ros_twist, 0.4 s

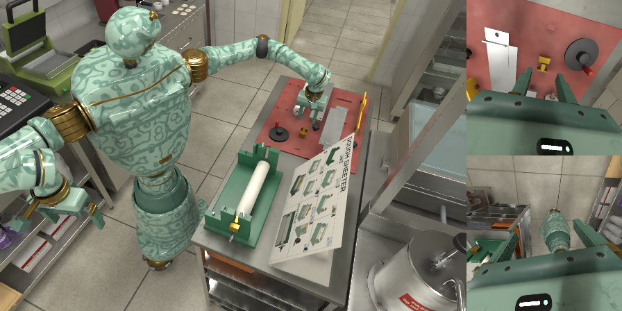R 359 -358 1140, 0 0 -100, -77 -64 0, 110. L 423 546 987, 0 1 -100, -92 -39 -1, 48. Base. Camera 866 -313 1780, -48 46 -75, 68 73 1

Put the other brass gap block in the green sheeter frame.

right_twist: {linear: {x: 0.000, y: 0.000, z: 0.000}, angular: {x: 0.00, y: 0.00, z: 0.00}}
right_gripper: {position: 0.110}
left_twist: {linear: {x: -0.007, y: 0.005, z: -0.049}, angular: {x: 0.00, y: 0.00, z: 0.00}}
left_gripper: {position: 0.048}
cmd_vel: {linear: {x: 0.000, y: 0.000}, angular: {z: 0.000}}
